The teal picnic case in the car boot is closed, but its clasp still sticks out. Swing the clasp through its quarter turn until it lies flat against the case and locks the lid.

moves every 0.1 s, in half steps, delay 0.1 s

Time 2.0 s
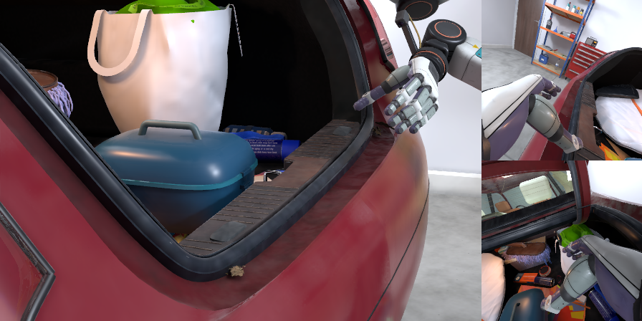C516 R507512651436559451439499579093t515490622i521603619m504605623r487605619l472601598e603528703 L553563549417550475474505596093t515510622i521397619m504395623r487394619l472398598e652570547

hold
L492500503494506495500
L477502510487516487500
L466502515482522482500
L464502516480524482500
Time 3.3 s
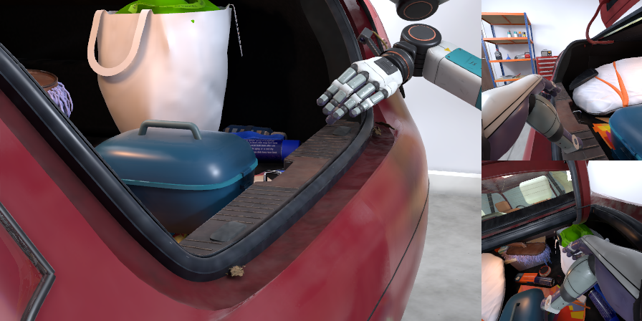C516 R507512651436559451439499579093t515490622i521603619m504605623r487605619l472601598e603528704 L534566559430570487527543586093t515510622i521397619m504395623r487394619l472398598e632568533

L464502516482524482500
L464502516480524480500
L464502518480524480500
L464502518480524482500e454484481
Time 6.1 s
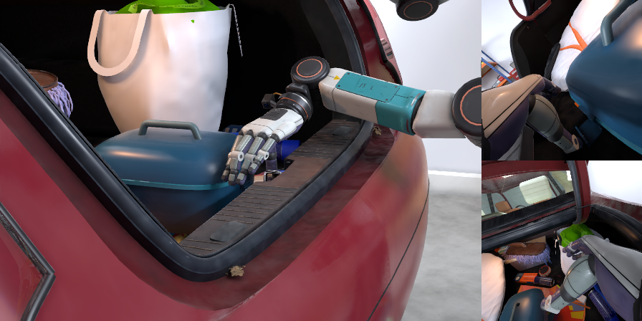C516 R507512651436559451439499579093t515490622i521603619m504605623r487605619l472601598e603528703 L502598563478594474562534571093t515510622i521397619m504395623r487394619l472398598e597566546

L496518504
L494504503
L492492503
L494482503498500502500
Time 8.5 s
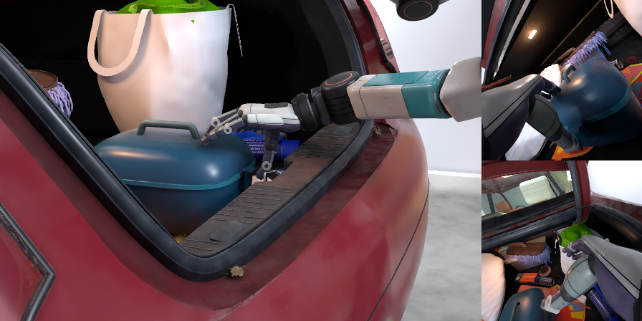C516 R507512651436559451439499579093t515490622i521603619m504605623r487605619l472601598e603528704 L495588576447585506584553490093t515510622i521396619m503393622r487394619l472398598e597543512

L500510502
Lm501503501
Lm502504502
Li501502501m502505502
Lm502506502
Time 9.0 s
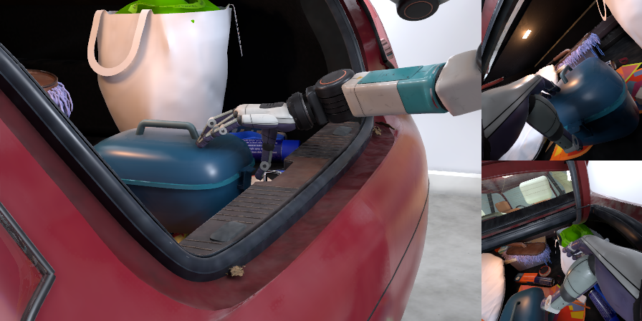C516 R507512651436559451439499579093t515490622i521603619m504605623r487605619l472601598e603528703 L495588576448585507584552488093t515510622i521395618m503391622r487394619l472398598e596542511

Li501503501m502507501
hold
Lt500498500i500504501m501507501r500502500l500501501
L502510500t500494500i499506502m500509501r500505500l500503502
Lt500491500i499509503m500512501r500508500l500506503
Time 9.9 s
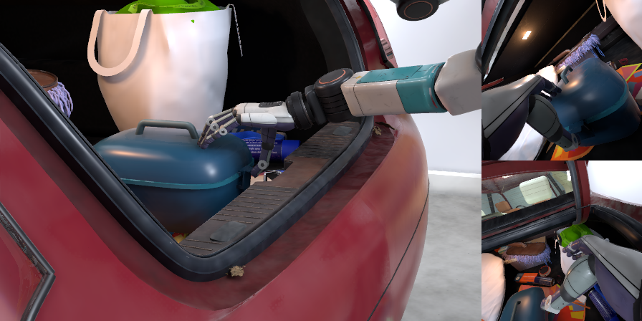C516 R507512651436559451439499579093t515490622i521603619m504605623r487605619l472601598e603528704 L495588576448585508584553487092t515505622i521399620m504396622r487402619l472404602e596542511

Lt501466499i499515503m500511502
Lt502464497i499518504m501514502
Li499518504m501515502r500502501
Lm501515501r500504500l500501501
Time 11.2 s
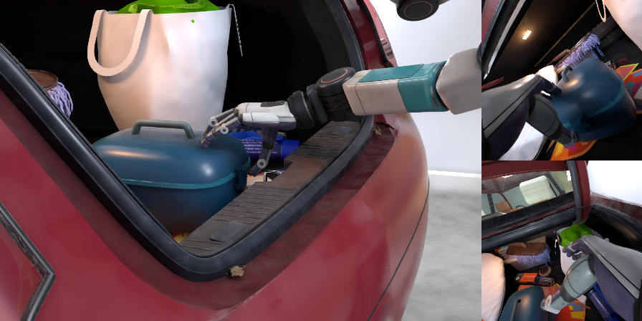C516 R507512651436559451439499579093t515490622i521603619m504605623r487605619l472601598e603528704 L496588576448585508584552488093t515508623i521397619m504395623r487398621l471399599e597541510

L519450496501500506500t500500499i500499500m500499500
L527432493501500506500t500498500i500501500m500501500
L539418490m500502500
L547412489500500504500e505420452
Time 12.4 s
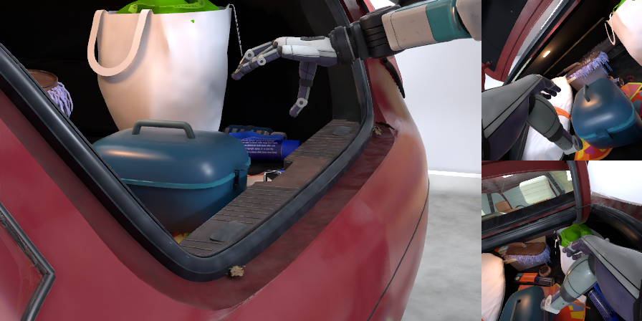C516 R507512651436559451439499579093t515490622i521603619m504605623r487605619l472601598e603528704 L511559573443582508581557488093t515510622i521396619m504395623r487394620l471398598e598514495

hold
hold
hold
hold
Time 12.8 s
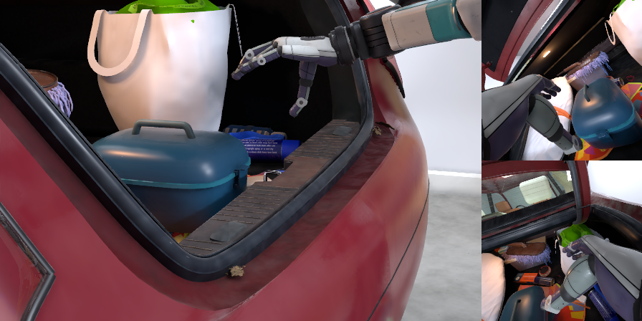C516 R507512651436559451439499579093t515490622i521603619m504605623r487605619l472601598e603528704 L511559573443582508581557488093t515510622i521396619m504395623r487394620l471398598e598514495

hold
hold
hold
hold
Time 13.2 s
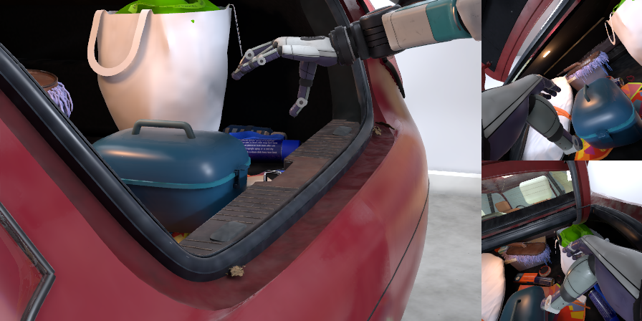C516 R507512651436559451439499579093t515490622i521603619m504605623r487605619l472601598e603528704 L511559573443582508581557488093t515510622i521396619m504395623r487394620l471398598e598514495

done
